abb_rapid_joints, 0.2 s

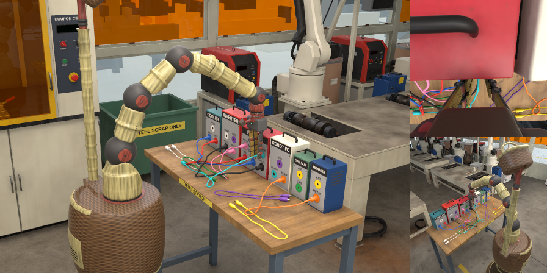R joints 5 20 21 81 0 54 -6, 673 -58 127, 5 0 -100, 0 -100 0, 29. Torso joints 173. Base. Camera -619 -1742 958, 49 81 -34, 86 -51 1
MoveAbsJ [5.3,20.3,20.9,81.4,0.3,54.4,-5.7], vmax, fine, tool0;
g_MoveTo 28.7;
Set_torso [172.9];
Set_base [0.0,0.0,0.0];

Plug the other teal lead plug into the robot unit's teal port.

MoveAbsJ [4.9,16.4,19.8,83.1,0.4,57.7,-7.3], vmax, fine, tool0;
Set_base [0.1,0.0,0.0];
